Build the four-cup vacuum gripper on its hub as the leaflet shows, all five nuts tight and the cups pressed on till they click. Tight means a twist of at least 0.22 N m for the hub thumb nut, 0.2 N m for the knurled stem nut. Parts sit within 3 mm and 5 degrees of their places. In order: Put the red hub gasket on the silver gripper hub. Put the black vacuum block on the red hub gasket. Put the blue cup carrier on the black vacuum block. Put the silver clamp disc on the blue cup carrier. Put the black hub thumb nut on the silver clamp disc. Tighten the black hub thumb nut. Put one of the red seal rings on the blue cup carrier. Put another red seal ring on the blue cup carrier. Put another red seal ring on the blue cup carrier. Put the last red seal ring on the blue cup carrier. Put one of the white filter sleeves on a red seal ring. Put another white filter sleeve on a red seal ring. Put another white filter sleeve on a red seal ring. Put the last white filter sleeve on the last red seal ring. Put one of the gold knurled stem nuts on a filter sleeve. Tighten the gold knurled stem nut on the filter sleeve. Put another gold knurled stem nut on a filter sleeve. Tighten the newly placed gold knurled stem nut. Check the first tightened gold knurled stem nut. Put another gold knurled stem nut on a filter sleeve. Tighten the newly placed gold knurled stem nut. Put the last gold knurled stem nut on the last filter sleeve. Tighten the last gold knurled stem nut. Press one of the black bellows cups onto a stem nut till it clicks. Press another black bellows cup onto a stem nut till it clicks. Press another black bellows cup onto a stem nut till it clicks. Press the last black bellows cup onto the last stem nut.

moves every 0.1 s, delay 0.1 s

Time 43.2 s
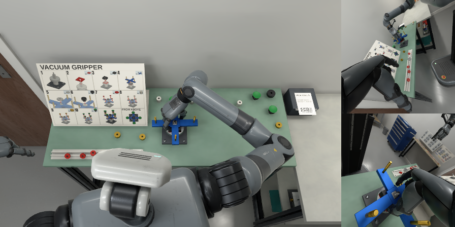C563 R501753370500600500415500448039t517508624i527584625m506544575r487540567e584710326 L371712317500600500418500443071t517513622i529395624m506456575r487461570e367684222

R500483500 L510503511500501500500t500489502i499516500
R500470500 L519506521500503500500i499515498
R500460500 L530509530500506500500t500489500i499512492
R503460501t499500500 L539512535500508500500t500490496i499511486e483475534
R510468502499502500500 L544515536500509499500t500489491i499510487e483465540
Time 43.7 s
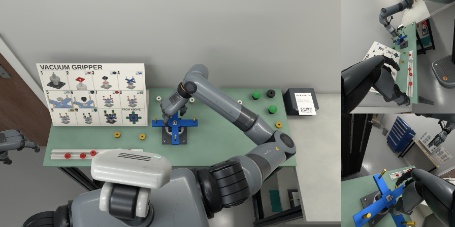C563 R501739370500600501415500448039t517509624i527584625m506544575r487540567e586705329 L381715328500600499415499448047t517500624i527415620m506456575r487460567e360677233

R520477504499505500500 L544516531501509499500t500488485i500503493e487466543
R532486506500508500500 L538515525502508500500t500490491i500501500e491486538
R539490507500510500500e511490487 L535515521502508499500t500503501i500500499e494518534
R547493509500514500500e521490473 L539519521502510499500t500499497i500502499e497540538
R556495512500518500500 L545524523501512499500t500496498i500504499m500500499
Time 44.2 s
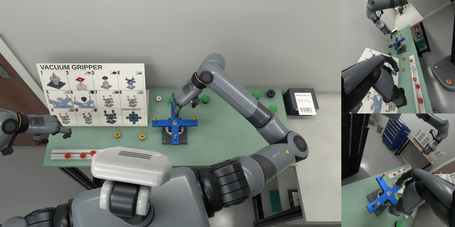C563 R517729374500600500409500459039t517509624i527584625m506544575r487540567e594700320 L403724343500600499407500463032t517488614i527423610m506456575r487460567e355676255

R561497513500521500500 L549528521501512499500t500500498i500501500m500500499
R564499514500522500500 L550533517501512500500t500498497m500500501
R565501513500521500500 L547537510501512500500t500501498i500498500m500500501
R563501513499520500500 L542542504501511499500t500498497i500499500
R556501512499517499500 L534547496501510499500
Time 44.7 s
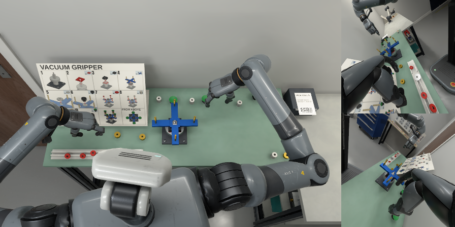C563 R550728381499600500400499498039t517509624i527584625m506544575r487540567e601697303 L428742353500600499401500485029t517485609i527424609m506456575r487460567e361698276

R548501510500513499500 L526550490501509500500
R536501508500509499500 L516546486501507500500
R524500505500505499500 L508538484501505499500
R513499503 L503528488
L500519495
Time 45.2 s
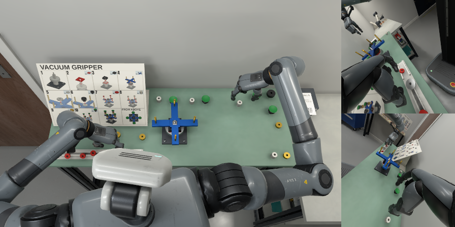C563 R571728386500600500401500516039t517509624i527584625m506544575r487540567e602697300 L438766347500600500400500499028t517484608i527423609m506456575r487460567e366708275

L499511499
R499501500 L500505500
hold
hold
hold
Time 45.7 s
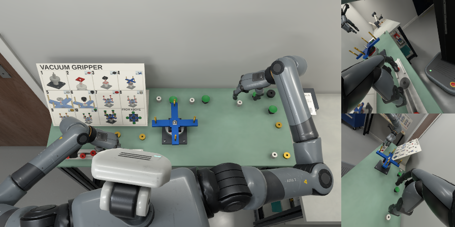C563 R571728386500600500401500516039t517509624i527584625m506544575r487540567e602697300 L438770347500600500400500499028t517484608i527423609m506456575r487460567e367709275

L499509500
L498518500t500497500i500503500
L498518499t500495500i500505500
L499513499t500495500i499505500
L500507500i500505500
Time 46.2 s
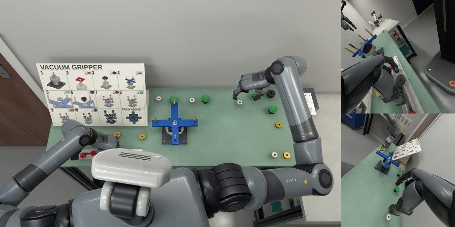C563 R571728386500600500401500516039t517509624i527584625m506544575r487540567e602697300 L437777346500600500400500499022t517480608i526428609m506456575r487460567e368711275

Lt500498500i500505500
Lt500498500i500505500
Lt500498500i500505500
Lt500497500i500505500
Lt500500499i500502499m500500499
Lt501497498i500504497m500500497r500500497
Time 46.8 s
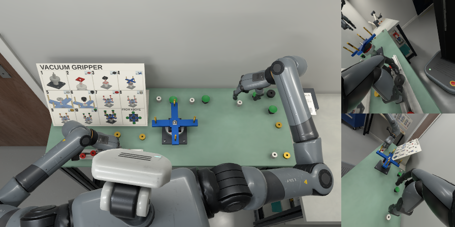C563 R571728386500600500401500516039t517509624i527584625m506544575r487540567e602697300 L438777347500600500400500499017t517478608i526433610m506456575r487460567e368711275

Lt501496498i500504497
Lt500495499i499506498m500500497r500500497
Lm500500497r500500497
L500498500m500500497r500500497
L501489500m500500497r500500497
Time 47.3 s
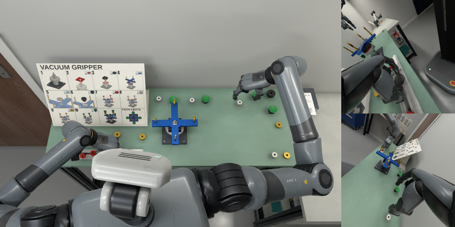C563 R571728386500600500401500516039t517509624i527584625m506544575r487540567e602697300 L438777346500600500400500499017t517477608i526432610m506456570r487459562e368711275

L503477501
L512463505m500500497r500500497
L524454509
L535453513
L542455517m500500497r500499498
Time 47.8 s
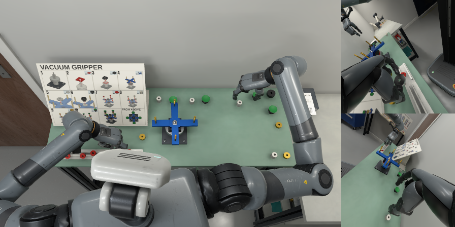C563 R571728386500600500401500516039t517509624i527584625m506544575r487540567e602697300 L447757350500600500400500499017t517477609i526433610m506456567r487459558e368708282

L547459519
L549463519
L551468519m500499499r500498499
L554471520
L556475521
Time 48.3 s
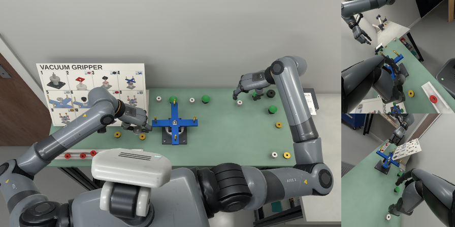C563 R571728386500600500401500516039t517509624i527584625m506544575r487540567e602697300 L474738361500600499400500499017t517477609i526433610m506455564r486457556e383708307

L557480522
L556492521
L551503519
L537518514
L522528509
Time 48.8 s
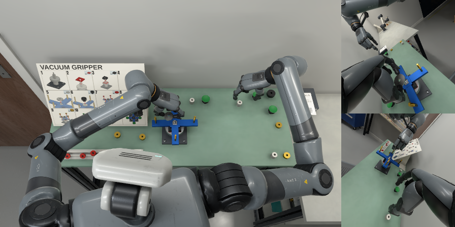C563 R571728386500600500401500516039t517509624i527584625m506544575r487540567e602697300 L502736371499600499400499499017t517477609i526433610m506455564r486457556e406705324

L509527504501500499500
L501520501
L498512500
hold
hold
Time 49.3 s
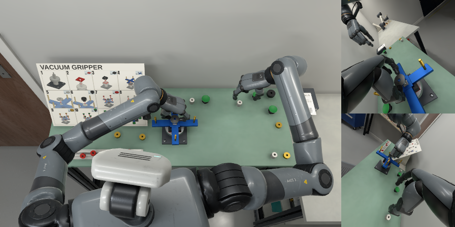C563 R571728386500600500401500516039t517509624i527584625m506544575r487540567e602697300 L504745373500600500400500499017t517477609i526433610m506455564r486457556e408708323

L500500500
hold
hold
L500504500
L501507500
L501509499
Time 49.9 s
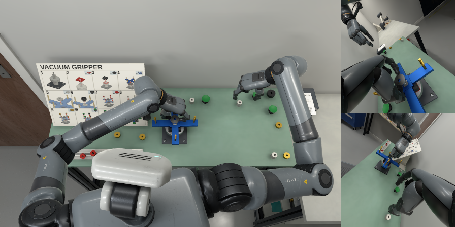C563 R571728386500600500401500516039t517509624i527584625m506544575r487540567e602697300 L504747373500600500400500499017t517477609i526433610m506455564r486457556e408709322

L500508499
L500505500
hold
hold
hold
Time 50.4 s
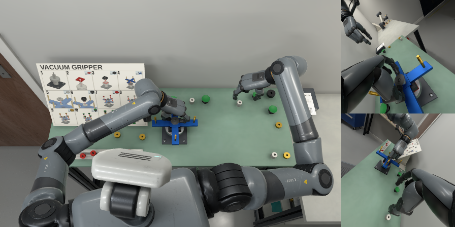C563 R571728386500600500401500516039t517509624i527584625m506544575r487540567e602697300 L504749373500600500400500499017t517477609i526433610m506455564r486457556e409709322

L500504500
L500508500
L500509500
L500506500t501496498i500505498
L500503500t500499499i500502499
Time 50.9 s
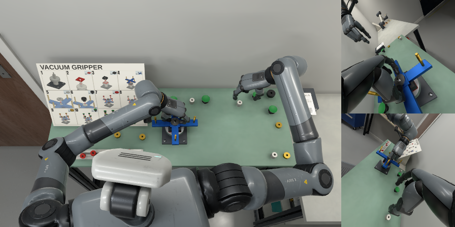C563 R571728386500600500401500516039t517509624i527584625m506544575r487540567e602697300 L504752373500600500400500499017t517478609i526433610m506455564r486457556e409710321

Lt500501500i500499500
Lt500502500i500498500
Lt500503500i500497500
Lt500505500i501494500m500501503r500501503
Lt500502499m500501507r500501505
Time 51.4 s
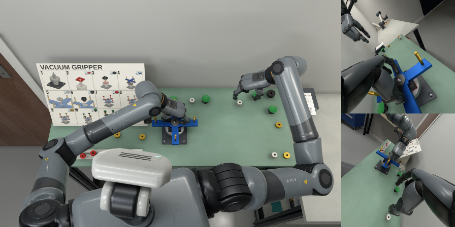C563 R571728386500600500401500516039t517509624i527584625m506544575r487540567e602697300 L504753373500600500400500499022t517481608i526429610m506455564r486457557e409710321

Li500497499m500502507r500501505
Lm500500506r500501505
Lt500499500m500500505r500501505
Lr500501504
Lr500501503
